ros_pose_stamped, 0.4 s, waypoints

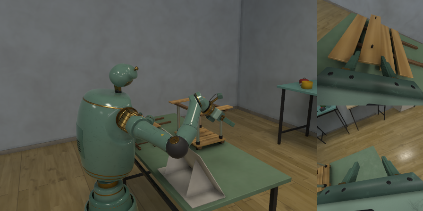R 552 -409 365, 78 -17 -60, -21 -98 1, 66. L 432 555 53, 0 87 -49, 99 7 13, 58. Base. Camera -276 -1424 828, 39 88 -28, 91 -41 -4
right_pose: {position: {x: 0.5518, y: -0.4089, z: 0.3651}, orientation: {x: 0.889, y: -0.091, z: 0.446, w: 0.050}}
right_gripper: {position: 0.0658}
left_pose: {position: {x: 0.4320, y: 0.5546, z: 0.0531}, orientation: {x: -0.565, y: -0.653, z: -0.382, w: 0.330}}
left_gripper: {position: 0.0575}
base: {forward: 0.0000, left: 0.0000, turn_left: 0.000}

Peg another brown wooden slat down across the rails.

right_pose: {position: {x: 0.5516, y: -0.4089, z: 0.3651}, orientation: {x: 0.889, y: -0.091, z: 0.446, w: 0.050}}
left_pose: {position: {x: 0.4487, y: 0.5322, z: 0.1676}, orientation: {x: -0.456, y: -0.713, z: -0.499, w: 0.189}}
left_gripper: {position: 0.0473}
